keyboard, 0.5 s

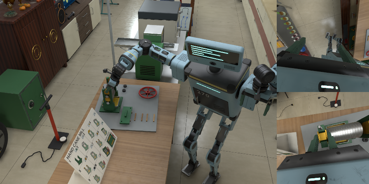R -266 1165 1522, -50 86 5, 11 0 99, 30. L 551 897 989, 0 100 0, -76 0 65, 110. Base. Camera 1390, -2 62 79, 100 3 0

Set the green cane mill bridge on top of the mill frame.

R> d12 r12 s1 z10
